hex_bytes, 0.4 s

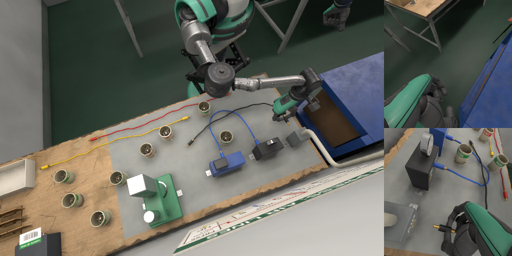R 360 770 358, 40 90 -15, -92 39 -7, 2, tips 16 34 107, 20 56 108, 6 45 63, -10 44 56, -22 42 51. L 604 627 718, 26 86 -44, -17 -40 -90, 13, tips 17 -27 106, 17 -67 107, 7 -43 74, -10 -41 66, -22 -39 59. Base. Camera 1609, -7 92 39, 100 8 0

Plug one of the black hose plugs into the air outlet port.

8B97BC8358298067C5FFF800800800800800800800800800800800800800800800800800800800800800DC1800800800800800800800800800800800800800800800800800800
